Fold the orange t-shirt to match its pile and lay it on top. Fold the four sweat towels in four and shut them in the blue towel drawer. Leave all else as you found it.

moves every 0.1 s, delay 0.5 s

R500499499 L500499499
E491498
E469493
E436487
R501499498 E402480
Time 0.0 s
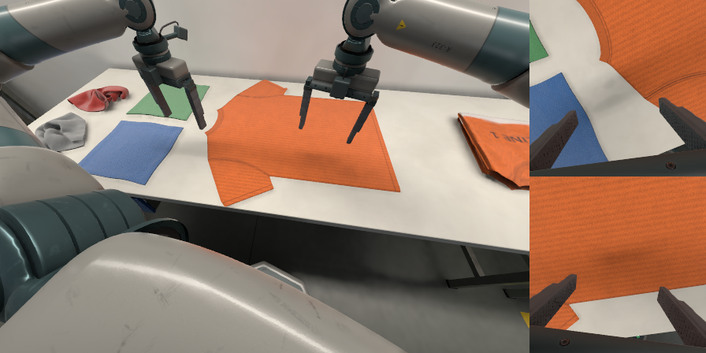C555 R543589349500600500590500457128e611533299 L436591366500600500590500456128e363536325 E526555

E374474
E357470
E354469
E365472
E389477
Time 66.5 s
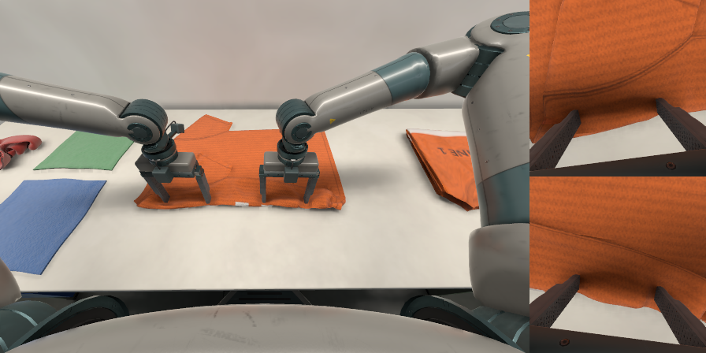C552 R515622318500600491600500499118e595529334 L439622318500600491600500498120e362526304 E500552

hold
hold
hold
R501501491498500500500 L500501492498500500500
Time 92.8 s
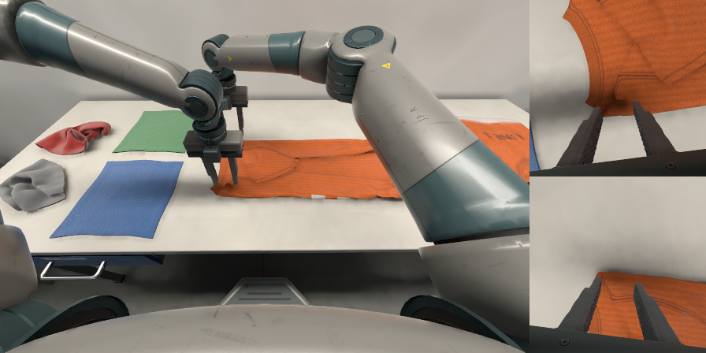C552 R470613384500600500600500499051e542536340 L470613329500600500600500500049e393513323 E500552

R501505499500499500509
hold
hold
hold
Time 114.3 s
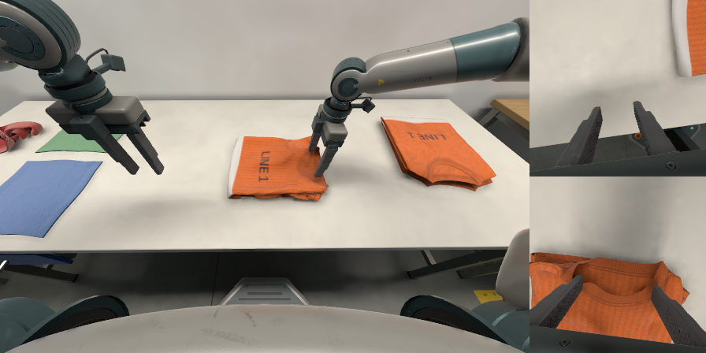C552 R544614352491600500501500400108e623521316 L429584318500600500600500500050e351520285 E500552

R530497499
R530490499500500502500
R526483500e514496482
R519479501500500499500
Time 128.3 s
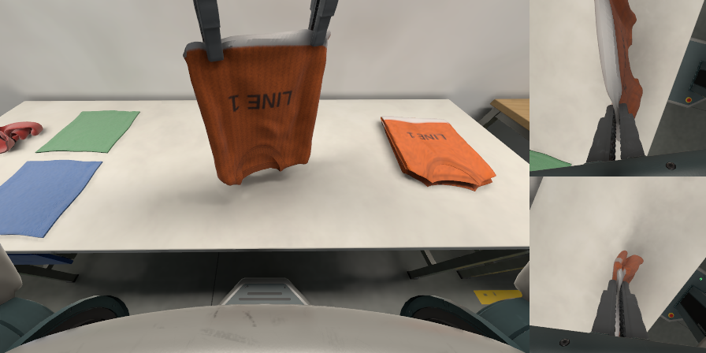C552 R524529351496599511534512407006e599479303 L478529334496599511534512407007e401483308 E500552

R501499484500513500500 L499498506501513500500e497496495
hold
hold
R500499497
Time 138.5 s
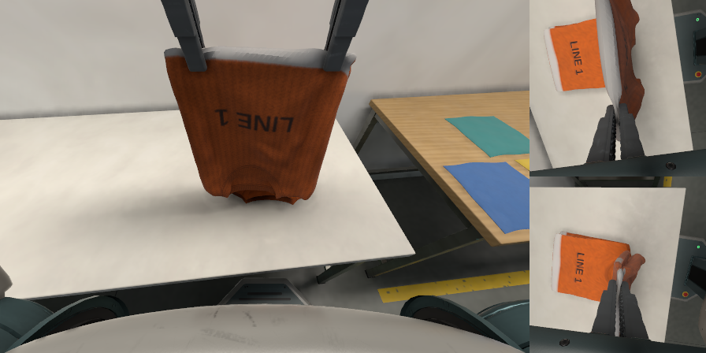C552 R524529323500599514501514401006e605470287 L476529322500599514501514401007e395482302 E500552

R502532514497501500500e501514518 L502533514497501500500
R501533514496501500500e499515520 L500534515497501500500
R500532517496500500500 L500532517496501500500
R500530520495500500500 L500529521496500500500
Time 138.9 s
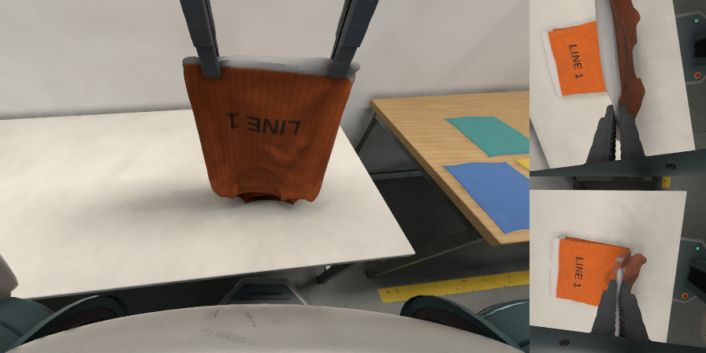C552 R529534327500599512500512401006e608474290 L480534327500599511501511401007e398485308 E500552

R500527524495500500500 L500527525495500500500
R500526527495500500500 L500526527495500500500e504521517
R500525529496500500500 L500525528495500500500e505521516
R500524528496500500500 L499525528496500500500e506520515
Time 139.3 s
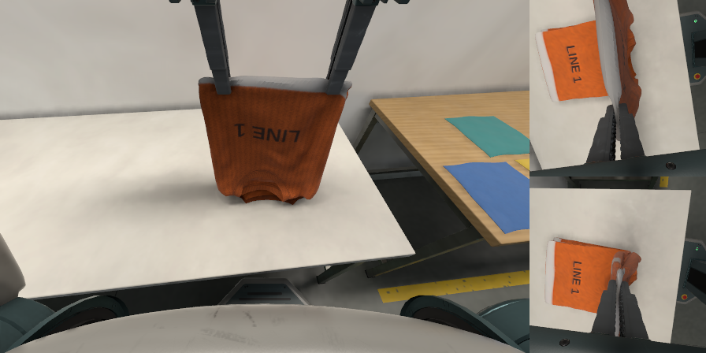C552 R530544331500600508500508400006e608478295 L481544331500600507500507400007e399491313 E500552

R500524528497500500500 L499524529497500500500e506521515
R500523528497501500500 L499524529497500500500e507520515
R500524529497501500500 L500523529497501500500
R500523529497500500500 L500523529497500500500
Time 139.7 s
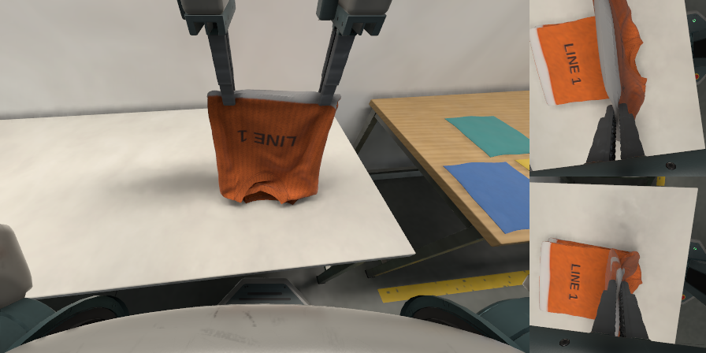C552 R530553339500600502500502400006e606484303 L481553339500600502500502400007e400497318 E500552

R500524529497500500500 L500523529497500500500
R500524528 L500524528
R500524528498500500500e487518520 L500524528498500500500
R500524528498500500500e487518519 L500525527498501500500
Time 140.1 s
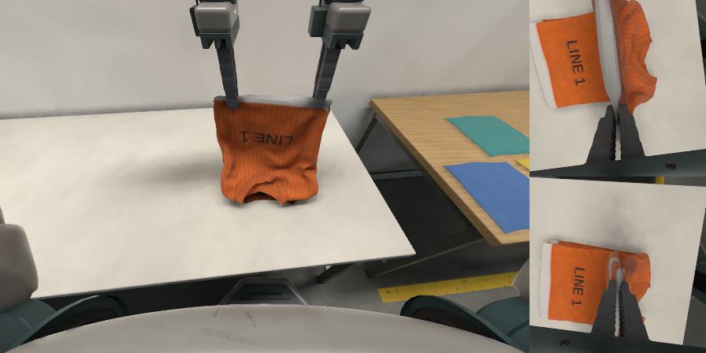C552 R530560348500600498500498400006e604489309 L481560348500600497500497400007e402503322 E500552

R500525527498500500500e486519519 L500525527498501500500
R501526527498500500500e486520519 L499526527498500500500
R501526526498500500500e486522519 L500527526498500500500
R500526526498500500500e486523519 L500526526498500500500
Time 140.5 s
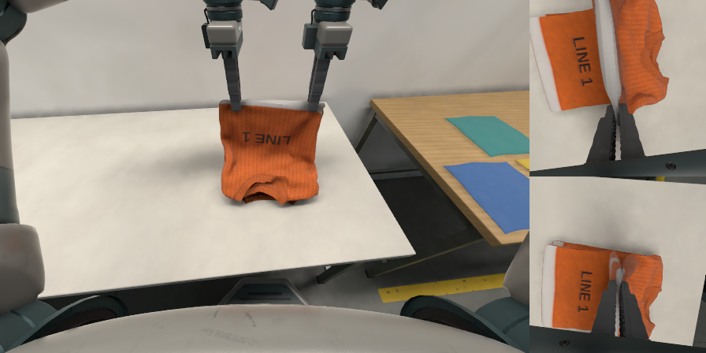C552 R530568357500600494500494400006e601495316 L481568358500600494500494400007e405509326 E500552

R500526526498501500500e485523519 L500527525
R500527526 L499526526499500500500
R500527525499500500500 L500527525499500500500
R500527525499500500500 L500527525499500500500
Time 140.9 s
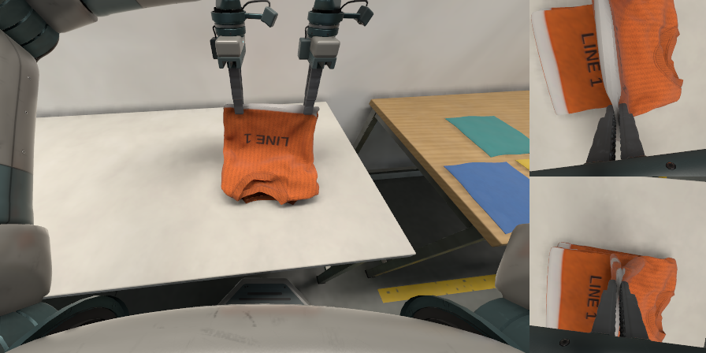C552 R530576366500600491500491400006e597500321 L481576366500600491500491400007e408515330 E500552

R500528525 L500528525499500500500
R500528525499500500500 L500527525499500500500
R500527525 L500528525e519520509
R501527525 L500527525499500500500e522519509
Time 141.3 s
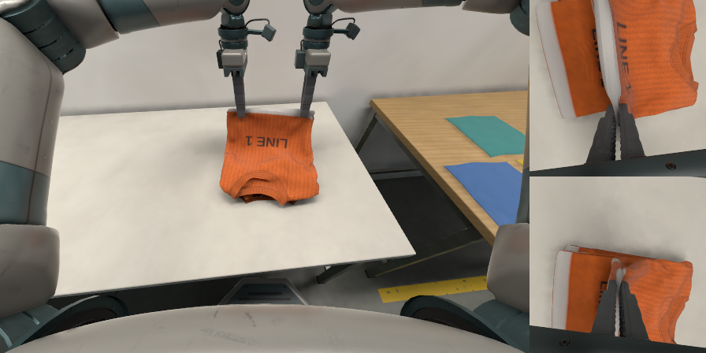C552 R530584375500599489500489401006e593507326 L481585375500599489500489401007e412521333 E500552

R500527524500500500500 L500527524
R500526523 L500525523
R500524521 L499524521
R500520517500500500500 L499520517
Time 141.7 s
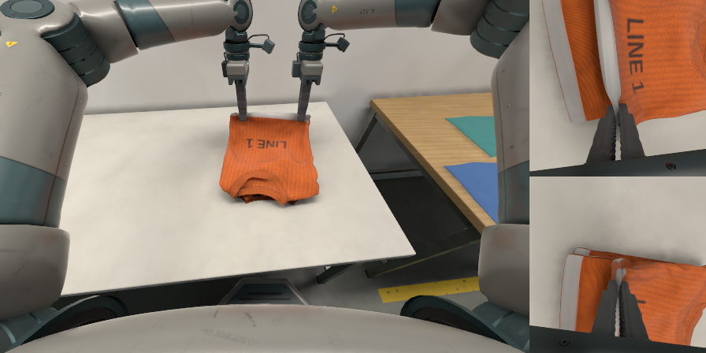C552 R530593383500599487500487401006e588514331 L481593383500599487500487401007e417528336 E500552

R500515513 L499516513
R500510508 L500509508
hold
hold
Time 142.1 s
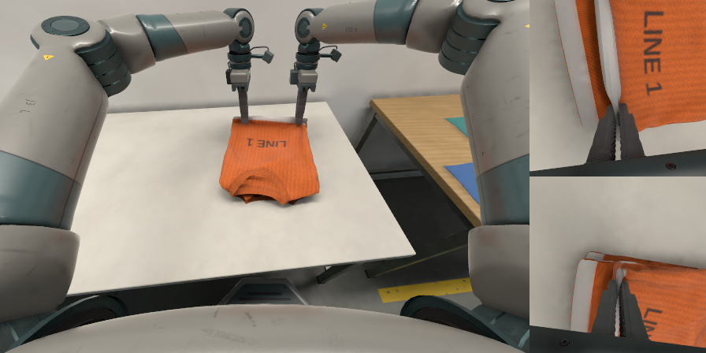C552 R530602391500599487500487401006e583522335 L481602391500599486500486401007e423533339 E500552

hold
hold
hold
R500501500 L500502500
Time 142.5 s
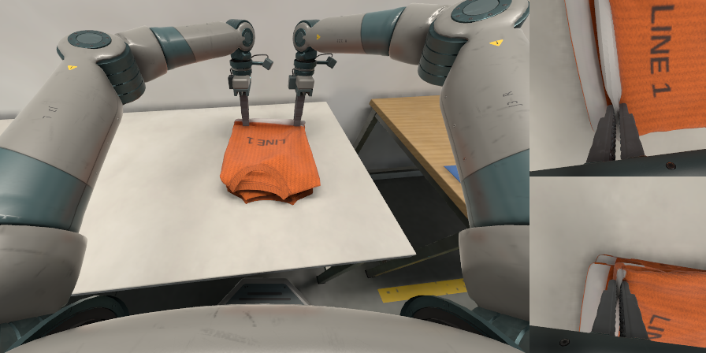C552 R530607395500599486500486401006e581526336 L481607395500599486500486401007e425537339 E500552

R500503501 L500504501
R500505501 L500506501
R500507501 L499506502
R500507501 L499506502
R500506501 L499506501
R500504501
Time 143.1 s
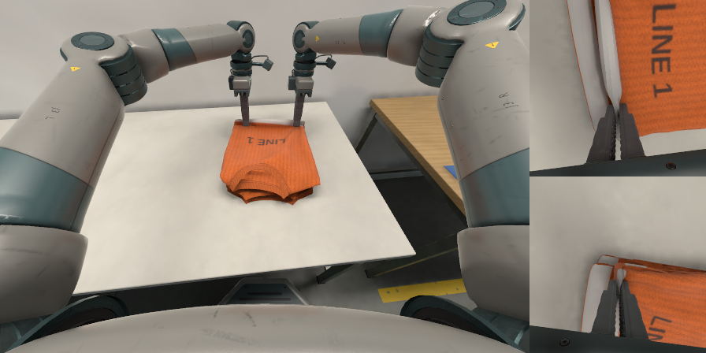C552 R530608395500599487500487401006e580526337 L481608395500599486500486401007e426537340 E500552

L500503500
L500501499
hold
hold
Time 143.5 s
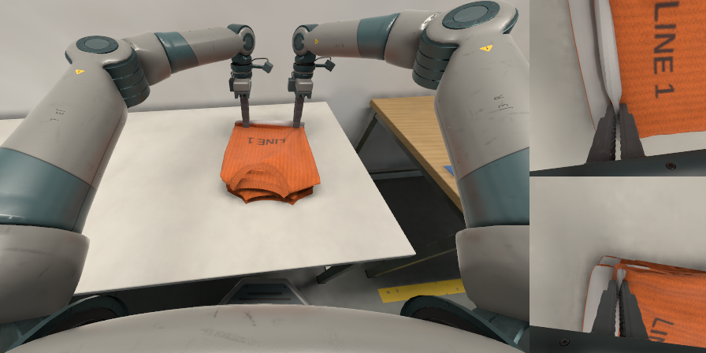C552 R530610396500599487500487401006e580528337 L481610396500599486500486401007e426539340 E500552

hold
R500500499500500500529 L500500499500500500528
hold
L500500499
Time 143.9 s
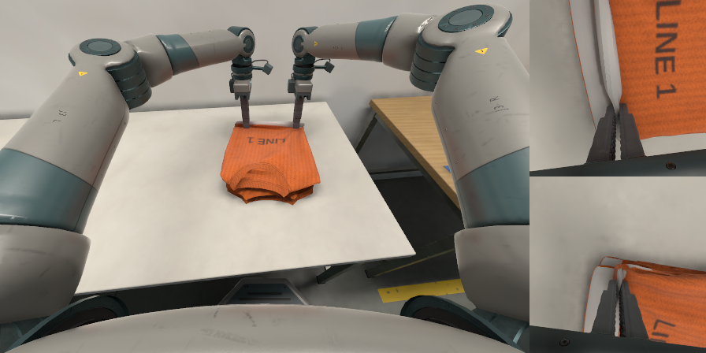C552 R530611397500599486500486401006e579528337 L481611397500599486500486401007e427539340 E500552

hold
hold
hold
hold
R500498503502500500500 L500498503502500500500
